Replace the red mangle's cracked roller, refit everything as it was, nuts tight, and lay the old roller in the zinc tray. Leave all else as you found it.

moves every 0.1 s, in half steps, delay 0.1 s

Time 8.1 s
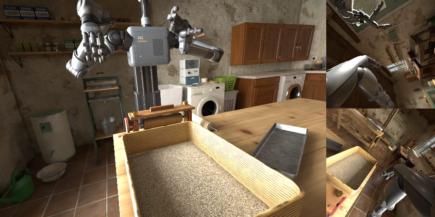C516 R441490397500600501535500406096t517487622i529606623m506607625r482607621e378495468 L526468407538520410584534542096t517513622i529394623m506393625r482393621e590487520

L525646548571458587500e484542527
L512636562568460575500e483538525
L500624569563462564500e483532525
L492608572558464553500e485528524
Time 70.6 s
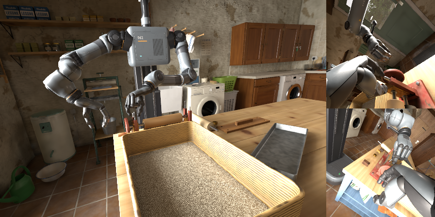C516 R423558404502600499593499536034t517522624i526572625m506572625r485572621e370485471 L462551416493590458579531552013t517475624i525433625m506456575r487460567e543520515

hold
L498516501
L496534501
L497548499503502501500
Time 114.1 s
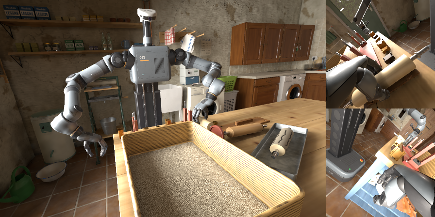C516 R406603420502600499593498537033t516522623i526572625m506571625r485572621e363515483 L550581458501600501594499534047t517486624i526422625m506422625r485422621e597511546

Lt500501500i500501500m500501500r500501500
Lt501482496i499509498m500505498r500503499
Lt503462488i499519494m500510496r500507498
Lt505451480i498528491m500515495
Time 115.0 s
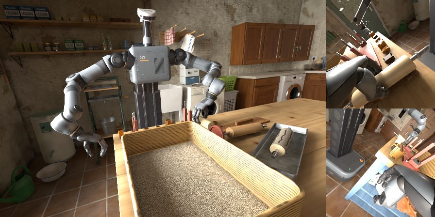C516 R406603420502600499593498537033t516522623i526572625m506571625r485572621e363515483 L551580458502600501594498534040t517482624i526426625m506425625r485425621e597511546

L497456499
L499470498
hold
L500496500
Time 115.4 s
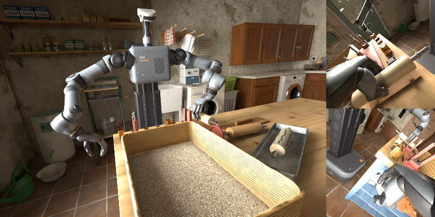C516 R406603420503600499593498537033t516522623i526572625m506571625r485572621e363515483 L551574458502600501594498534040t517482624i526426625m506425625r485425621e599508547

hold
hold
hold
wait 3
R500496500 L498492501
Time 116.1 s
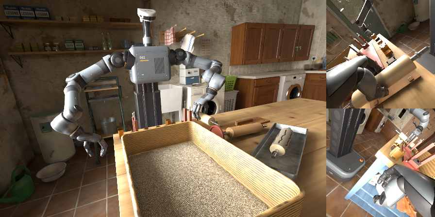C516 R406603420502600499593498537033t516522623i526572625m506571625r485572621e363515483 L551574458501600501594498534040t517482624i526426625m506425625r485425621e599508546

R500486500e502486499 L498482501e501482497
R498472501e502470499 L498468501e501466497
R498458501e500458500 L500454500e501456497
R499448503e498454501 L501446502e502452499
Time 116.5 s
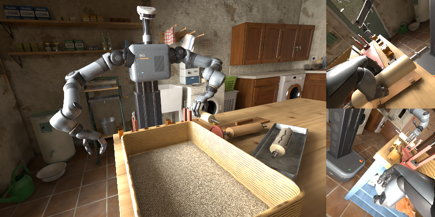C516 R406598419502600499593498537033t516522623i526572625m506571625r485572621e363512483 L550569458501600501594498534040t517482624i526426625m506425625r485425621e599504546

R501444502e498450501 L500442500e502450499
R500450500e499452498 L498446501e502452499
R500456500e499458498 L498454501e502456499
R500462500e502464499 L500460500e500462500
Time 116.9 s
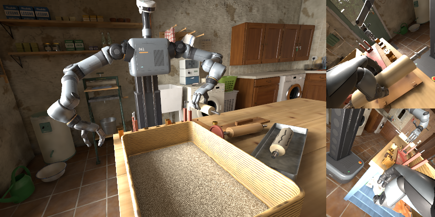C516 R406587420502600499593498537033t516522623i526572625m506571625r485572621e363502483 L550558458502600501594498534040t517482624i526426625m506425625r485425621e599494546

R498462501e502462499 L498458501e499460498
R498458501e500458500 L498454501e500456500
R500456500e500458500 L500454500e502456499
R501460502e502460499 L500458500e500460500
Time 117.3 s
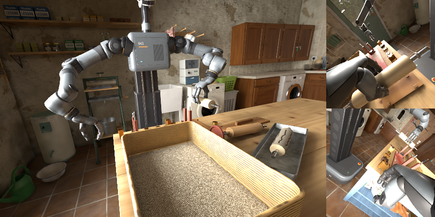C516 R406578419502600499593498537033t516522623i526572625m506571625r485572621e363493483 L550549458502600501594498534040t517482624i526426625m506425625r485425621e599485546

R498468501e503462498 L498464501e499462498
R498480501e505474497 L498476501e499470498
hold
hold
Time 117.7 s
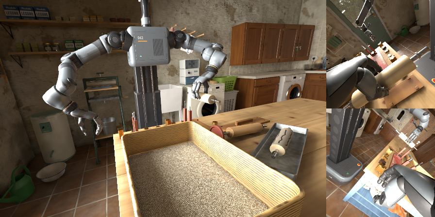C516 R406573420503600499593498537033t516522623i526572625m506571625r485572621e363485483 L550544458502600501594498534040t517482624i526426625m506425625r485425621e599477546

hold
hold
hold
L481466489500484500500
L460444476500468500500
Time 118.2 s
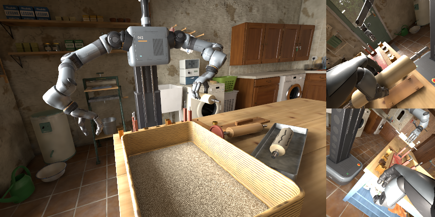C516 R406573420502600499593498537033t516522623i526572625m506571625r485572621e363485483 L550544458501600501594498534040t517482624i526426625m506425625r485425621e599477546

L446450469500458500500
L440472467500452500500
L438482464500450500500
L437486462500450500500
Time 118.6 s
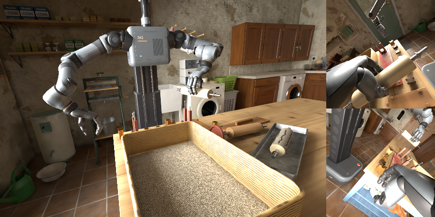C516 R406573420502600499593498537033t516522623i526572625m506571625r485572621e363485483 L540535452502600502580498560040t517482624i526426625m506425625r485425621e598478544

L438488464498452501500
L438490464498452501500
L436490465497450499500
L438490464499450498500
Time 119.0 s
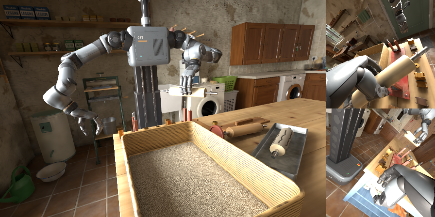C516 R406573420502600499593498537033t516522623i526572625m506571625r485572621e363485483 L527534444501600502554498584040t517482624i526426625m506425625r485425621e593490537

L438490464500450500500
L438490464500450500500
L438490464498452501500
L439492466500452500500
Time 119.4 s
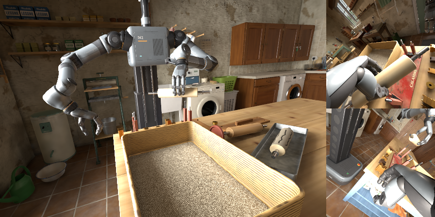C516 R406573420502600499593498537033t516522623i526572625m506571625r485572621e363485483 L514532436500600502520498598040t517482624i526426625m506425625r485425621e581502524

L439494466499452498500
L439500466499452498500
L441520469500454500500
L449540474500460500500
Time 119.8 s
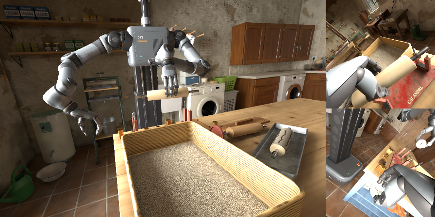C516 R406573420502600499593498537033t516522623i526572625m506571625r485572621e363485483 L501532428500600501484499599040t517482624i526426625m506425625r485425621e564509510

L470544484500478500500
L491536497
L502522503498500501500
L502510503
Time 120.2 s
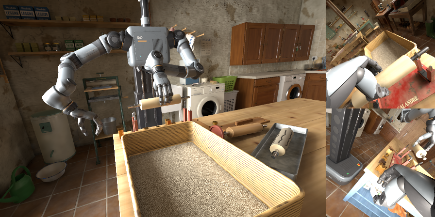C516 R406573419503600499593498537033t516522623i526572625m506571625r485572621e363485483 L494541424500600502466499594040t517482624i526426625m506425625r485425621e553511506

L501500502
hold
hold
hold
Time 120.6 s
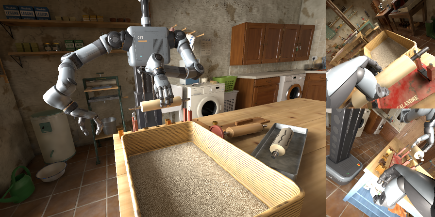C516 R406573420502600499593498537033t516522623i526572625m506571625r485572621e363485483 L494542425500600501466499594040t517482624i526426625m506425625r485425621e553512507

hold
hold
hold
L501534502
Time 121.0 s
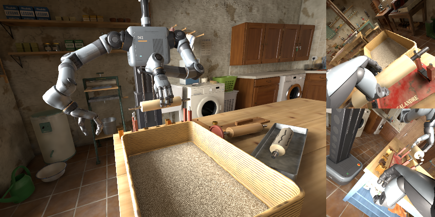C516 R406573420502600499593498537033t516522623i526572625m506571625r485572621e363485483 L494542425500600501466499594040t517482624i526426625m506425625r485425621e553512507

L504572502498502501500
L505594504e503512522
L501592502e498510516
L501588502e490510511
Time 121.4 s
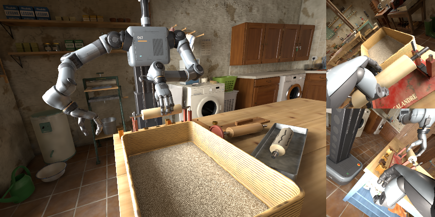C516 R406573420503600499593498537033t516522623i526572625m506571625r485572621e363485483 L495555425499600500467499594040t517482624i526426625m506425625r485425621e554514510

L499576503e489510509
L499550503
L499524503
L500504500
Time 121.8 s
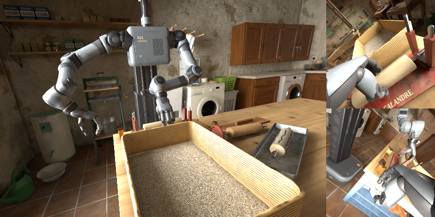C516 R406573419502600499593498537033t516522623i526572625m506571625r485572621e363485483 L495572425500600501467499594040t517482624i526426625m506425625r485425621e552516512

hold
hold
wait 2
L500504500t507451478m500517495r500508498
L500514500
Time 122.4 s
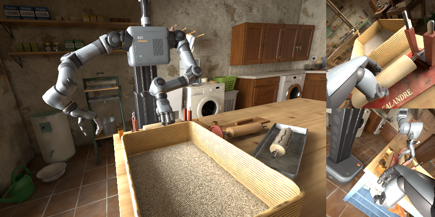C516 R406573420502600499593498537033t516522623i526572625m506571625r485572621e363485483 L495573425499600500467500594040t517482624i526426625m506425625r485425621e552516512

L501518502
L501514502
L498508501
L498502501501498502500
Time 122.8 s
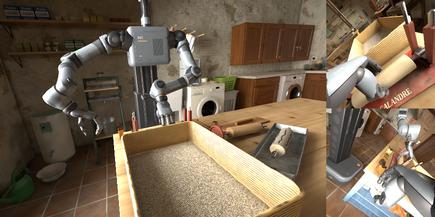C516 R406573420502600499593498537033t516522623i526572625m506571625r485572621e363485483 L495576425499600500467500594040t518482624i526426625m506425625r485425621e551516513

hold
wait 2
L499502503t503473493i499516497m500509498r500504499
Lt501500500i500501500m500501500r500501500
L499500503t500501500i500499500m500499500r500499500
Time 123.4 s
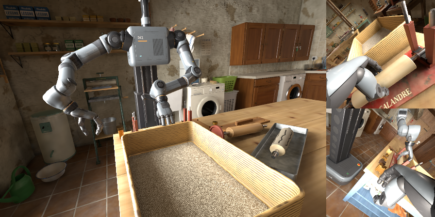C516 R406573420502600499593498537033t516522623i526572625m506571625r485572621e363485483 L495577425499600500467499594041t517482624i526425625m506425625r485425621e550516513

Lt500501500i500499500m500499500r500498500
L501498502t500501500i500498500m500498500r500498500
Lt500502500i500498500m500498500r500497500
L501496502t500508499i501492499m500492499r499492500
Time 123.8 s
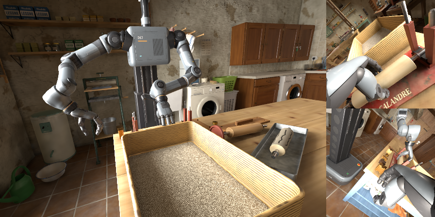C516 R406573420503600499593498537033t516522623i526572625m506571625r485572621e363485483 L495576425499600501466499594046t517485624i526423625m506423625r485423621e551516513

L500490500t500510500i501488500m500488500r499488500
L502460499t500507500i501491500m500491500r499491500
L502434499t500502500i500497500m500497500r500497500e516490492
L502450499i500502500m500502500r500502500
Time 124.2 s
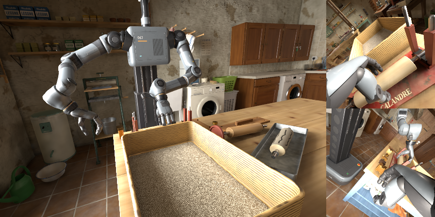C516 R406573420503600499593498537033t516522623i526572625m506571625r485572621e363485483 L495573425499600501466499594065t517494624i527412625m506412625r484412621e551516513

L500480500
hold
L500500500t499499500
hold
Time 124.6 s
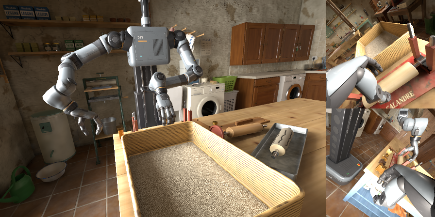C516 R406573420503600499593498537033t516522623i526572625m506571625r485572621e363485483 L495566425499600501466499594063t517493623i527414625m506414625r484414621e553515512

hold
hold
L503502501
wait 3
R539492522491500497500 L503492519499526498500t500494500i500505500m500506500r500505500
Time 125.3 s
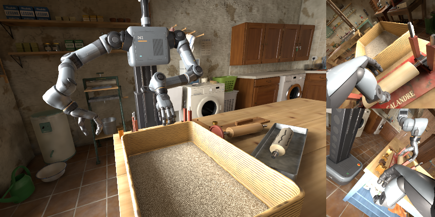C516 R406573420502600499593498537033t516522623i526572625m506571625r485572621e363485483 L496567425499600501466499594062t516492623i527414625m506414625r484414621e553515512

R576486543478500493500 L506484539499552498500t500488500i499511500m500511500r501511500
R595486557472500490500 L511486550498562501500t500488500i499511500m500512500r501512500
R597490556472500490500 L511492550498562501500t500499500i500501500m500501500r501506500e577464526
R588504550475500490500 L511498546500562500500t501488498i500506499m500504499r500505500e573456519
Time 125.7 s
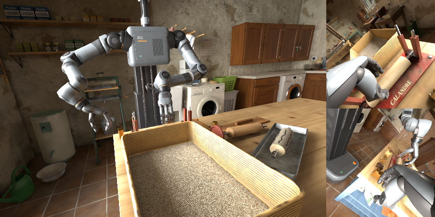C516 R419571426506599487593499537033t516522623i526572625m506571625r485572621e360483490 L497565431500600500495500600043t516483623i526423625m506424625r485423621e564512517

R574514540479500490500 L509502542500562500500t500501500i500503500m500503500r500502500e566454514
R548514526486500493500 L507504543500562500500t500497500i500505500m500505500r500503500e562450510
R526506514492500496500 L508504545501562502500t501492499i500505499m500503499e556444502
R510502508 L509504547501562502500t503471492i499516496m500508497e551436493
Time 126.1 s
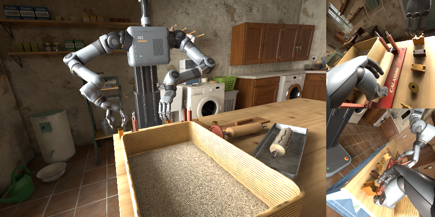C516 R435572434512595471593499537033t516522623i526572625m506571625r485572621e359485497 L499565441501600500540500592036t517480623i526427625m506427625r485427621e578503520

L509506547499562503500t500499500i500502500m500501500e545432485
L508508545498562501500t499509502i500496501m500498501
R499500498 L508514545500562500500
L506524542501556502500
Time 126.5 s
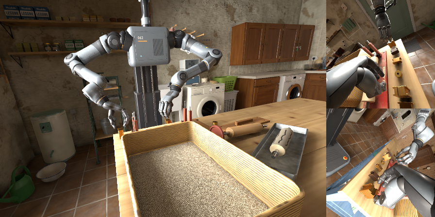C516 R436572435513595470593499537033t516522623i526572625m506571625r485572621e359485498 L501566451500600499577501564023t517470622i525433624m506430624r485428621e587489518

L509532535501548502500
L507526522501532502500
L504512509502516499500
L501504504502506499500
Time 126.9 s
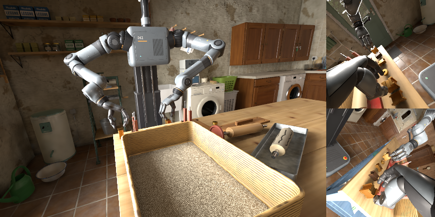C516 R436572435513595470593499537033t516522623i526572625m506571625r485572621e359485498 L502571458499600499594502535033t517478624i526429624m506428624r485428621e589478509

L501502502
hold
L500500500
hold
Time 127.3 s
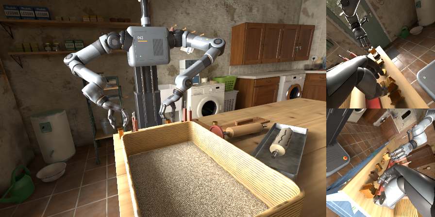C516 R436572435513595470593499537033t516522623i526572625m506571625r485572621e359485498 L503572459499600500595501532033t517478624i526429624m506428624r485428621e588476507

hold
hold
hold
L498498501
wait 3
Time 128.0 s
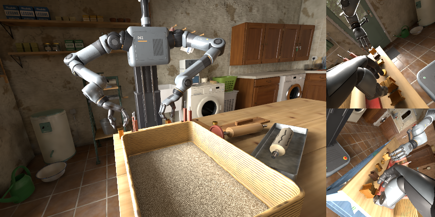C516 R436572435513595470593499537033t516522623i526572625m506571625r485572621e359485497 L502572459499600500595501532033t517478624i526429624m506428624r485428621e588476507

R500512500 L501514497
R500526500500498500500 L499528496
R500538500 L499538498
R500540500 L502540499
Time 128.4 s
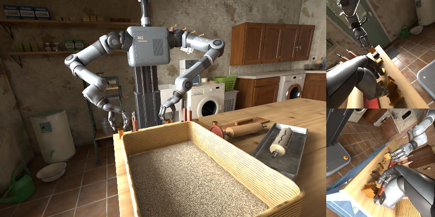C516 R436576435513595470593499537033t516522623i526572625m506571625r485572621e360487497 L502576458499600500595501532033t517478624i526429624m506428624r485428621e587478507

R500526500 L500526500
R500510500 L500508500
hold
hold
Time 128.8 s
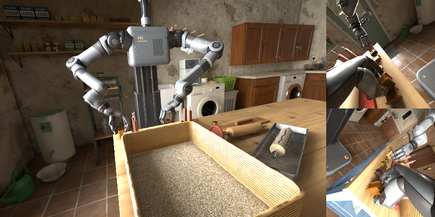C516 R436581435513595471593499537033t516522623i526572625m506571625r485572621e361490497 L503580458499600500595501532033t517478624i526429624m506428624r485428621e586481506

Rt501504500i500495500m500497500r500497500 Lt500496500i500502500m500503500r500503500
Rt501506500i499493500m500495500r500494500 Lt500494500i499507500m500505500r500505500
Ri499493500m500495500 Li499509500r500505500
Rt500505500i499494499m500495500r501494500 Lt500495500i500504500m500505500r500505500
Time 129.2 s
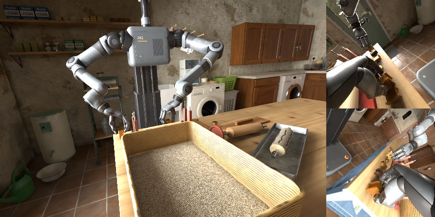C516 R436581435513595471593499537025t517526624i525567625m506568625r486568621e361491497 L503580458499600500595501532026t517474624i525433624m506432624r486432621e586481506

Ri500498499m500495500r500495500 Lt500501500i500503500m500505500r500505500
Rt500503499i500495498m500499499r500494500 Lt500500499i500501500m500499500r500505500
Rt501513496i499491497m500497498r500495500 Lt501490497i500506498m500501499r500504500
Rt502522493i499486496m500495497 Lt502480494i499510497m500504498r500503500
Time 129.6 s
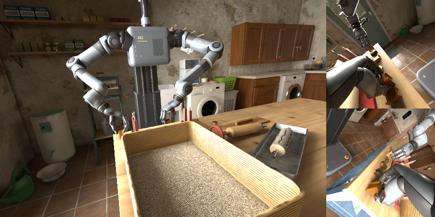C516 R436581435513595471593499537021t517527624i525564624m506565625r486561621e361491497 L503580458499600500595501532023t517474623i525436625m506434625r486438621e586481506

Rt503525491i499485495m500493497 Lt503474491i499514495m500506497
Rr500499500 Lt503476492
R501496502i499484495m500492497r500499500 Li499515495m500507497
R501486502t504523492 L498488501t504478493
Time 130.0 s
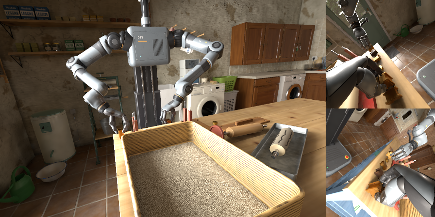C516 R436581435513595471593499537019t516529623i525564624m506565624r486559621e361491497 L503580458499600500595501532019t516470622i525436624m506434624r486440621e586481506

R500472500 L499470503
R500442500 L503434501
R503412501 L502402499
R510400493 L500386500
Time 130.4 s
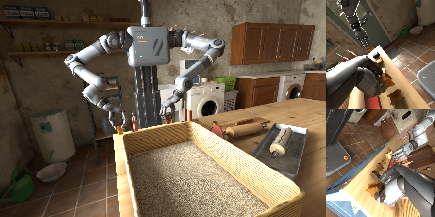C516 R436572434513595471593499537019t516529623i525564625m506565624r486558621e359487497 L503571458499600500595501532019t516470623i525436624m506434624r486440621e588478507

R519404485e486452483 L503388501
R531412475e496466472 L511392491
R542418465500502500500e505482463 L522398479
R549426458e514498455 L542414463502498499500
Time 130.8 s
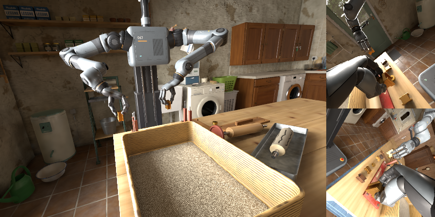C516 R441552431513595470593499537019t516529623i525564625m506565624r486558621e356477494 L504547457499600499595501532019t516470623i525436624m506434624r486440621e593462509

R554432455500502500500e517508453 L561430448
R559434454e524512446 L573448436
R559440454499502498500 L576464433
R554464458499504498500 L570488440500498500500
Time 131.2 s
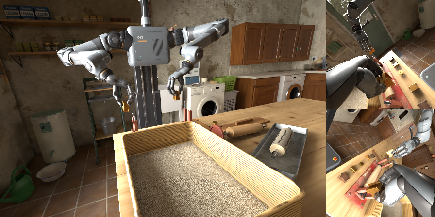C516 R453538421512595470593499536019t516529623i525564625m506565624r486558621e360478483 L517534445499600500594501533019t516470623i525436624m506434624r486440621e594447510

R547488462 L560506449
R531500475 L540510466
R514500488 L520506482
R502498499
